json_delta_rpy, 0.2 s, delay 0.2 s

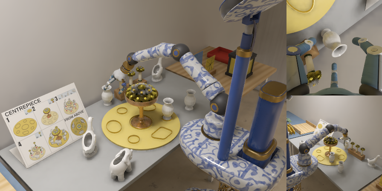R 768 71 140, 47 27 -84, 74 41 54, 104, tips 0 -60 146, 52 30 146, -52 30 147. Base. Camera -475 1195 1130, 56 -64 -53, -75 -66 1

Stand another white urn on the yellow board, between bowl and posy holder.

{"arm": {"position": {"x": 6.1, "y": -2.3, "z": -14.4}}}
